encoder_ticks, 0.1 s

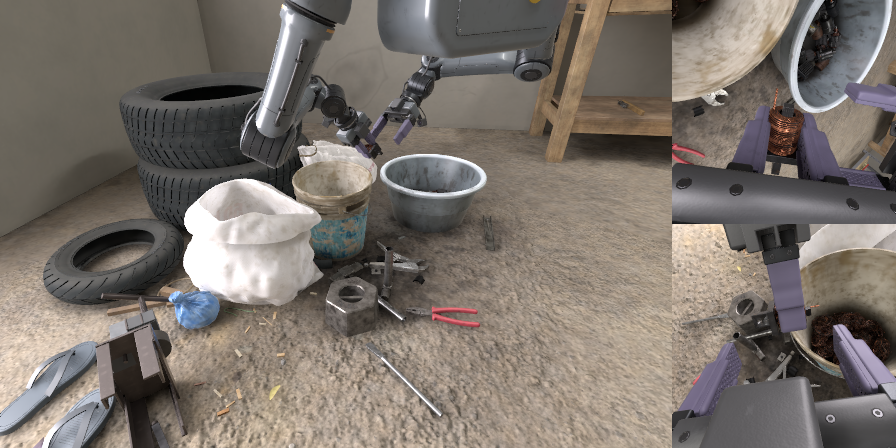R joints 24 43 -43 101 -71 7 24, 354 -90 422, -18 77 -61, 98 17 -9, 94. L joints 16 21 -40 105 -71 -35 -48, 353 -31 391, 4 -61 -79, 18 -77 61, 29. Torso joints 11. Base. Camera -543 572 777, 76 -40 -52, -49 -87 -4
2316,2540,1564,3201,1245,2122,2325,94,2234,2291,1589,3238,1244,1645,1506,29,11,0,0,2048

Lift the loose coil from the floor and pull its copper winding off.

2304,2532,1564,3183,1258,2143,2300,94,2233,2292,1590,3239,1243,1646,1508,0,11,0,0,2048
